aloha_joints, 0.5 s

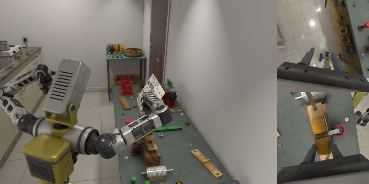R joints 117 45 -121 88 -69 94 6, 451 -295 151, -21 -12 -97, -49 87 0, 43. L joints 128 71 -75 128 -62 112 -117, 295 271 333, 30 0 -96, 0 -100 0, 57. Torso joints 354. Base. Camera -557 -591 911, 85 31 -43, 35 -94 2
[2.228, 1.243, -1.316, 2.230, -1.089, 1.950, -2.043, 0.51, 2.037, 0.785, -2.117, 1.528, -1.207, 1.638, 0.112, 0.39, 0.354, 0.000, 0.000, 0.000]

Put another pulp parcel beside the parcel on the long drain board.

[2.228, 1.243, -1.316, 2.231, -1.089, 1.950, -2.043, 0.52, 1.997, 0.790, -2.125, 1.536, -1.230, 1.595, 0.123, 0.37, 0.354, 0.000, 0.000, 0.000]
